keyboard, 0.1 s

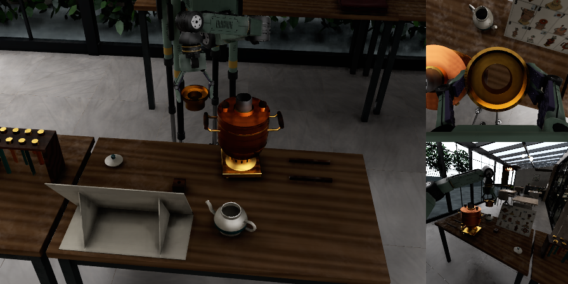R -63 879 1293, 5 94 -34, -99 0 -16, 95. Base. Camera 1243, 0 64 77, 100 0 0

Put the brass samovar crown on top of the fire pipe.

> d20 r7 w5 x10
